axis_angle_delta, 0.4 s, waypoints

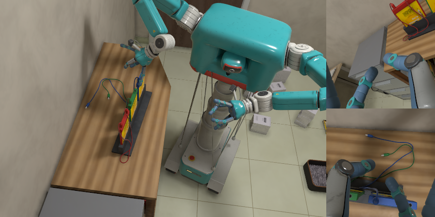R 393 -395 269, 22 -66 -72, -86 21 -46, 25, tips 0 -19 123, 96 0 109, 0 19 123, -96 0 108. L 477 34 265, 62 -75 -21, -77 -64 0, 16, tips 0 15 123, 96 0 108, 0 -15 123, -96 0 108. Base. Camera 1236 119 1196, -58 -23 -78, -44 90 6

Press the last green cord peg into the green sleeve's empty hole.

right position: 0.1 -6.1 -6.2; rotation: 0.73 -0.43 -0.54 24.9; thumb: 0.0 0.0 0.0; index: 0.0 0.0 0.0; middle: 0.0 -0.1 0.0; ring: 0.0 0.0 0.0
left position: 0.0 0.0 0.0; thumb: 0.0 0.0 0.0; index: -0.1 0.0 0.0; middle: 0.0 0.0 0.0; ring: 0.0 0.0 0.0
base: 0.0 0.0 0.0
